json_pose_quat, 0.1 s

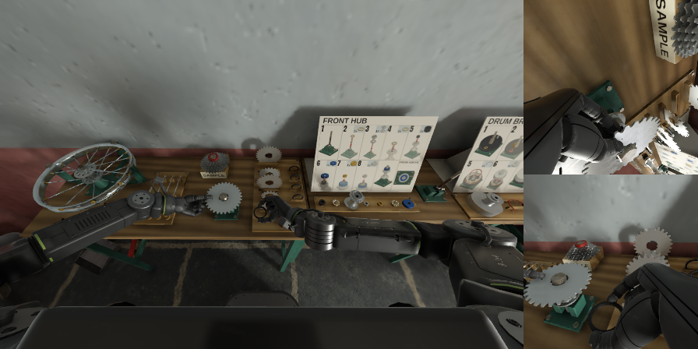R 374 4 965, 1 74 -67, 100 -1 0, 24, tips 13 15 104, 13 65 106, 6 37 56, -8 35 49, -18 34 45. L 441 182 944, 24 -96 14, -15 10 98, 0, tips 12 -34 105, 19 -45 105, 3 -43 106, -9 -36 47, -18 -35 42. Base. Head 0 52. Camera 128 1 1475, 62 0 -79, 0 -100 0
{"right": {"position": [0.374, 0.004, 0.965], "rotation": [0.285, -0.648, -0.645, -0.288], "gripper": 0.024, "thumb": [0.013, 0.015, 0.104], "index": [0.013, 0.065, 0.106], "middle": [0.006, 0.037, 0.056], "ring": [-0.008, 0.035, 0.049], "little": [-0.018, 0.034, 0.045]}, "left": {"position": [0.441, 0.182, 0.944], "rotation": [0.741, 0.655, 0.041, 0.138], "gripper": 0.000, "thumb": [0.012, -0.034, 0.105], "index": [0.019, -0.045, 0.105], "middle": [0.003, -0.043, 0.106], "ring": [-0.009, -0.036, 0.047], "little": [-0.018, -0.035, 0.042]}, "base": [0.000, 0.000, 0.000], "head": [0.002, 0.906]}

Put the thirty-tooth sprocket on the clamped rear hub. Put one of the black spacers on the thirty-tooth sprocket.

{"right": {"gripper": 0.009, "thumb": [0.013, 0.021, 0.103], "index": [0.013, 0.060, 0.105], "ring": [-0.008, 0.036, 0.049]}, "left": {"position": [0.441, 0.182, 0.935], "rotation": [0.742, 0.655, 0.042, 0.138], "thumb": [0.011, -0.051, 0.098], "index": [0.018, -0.038, 0.102], "middle": [0.004, -0.035, 0.101], "ring": [-0.009, -0.036, 0.046]}}
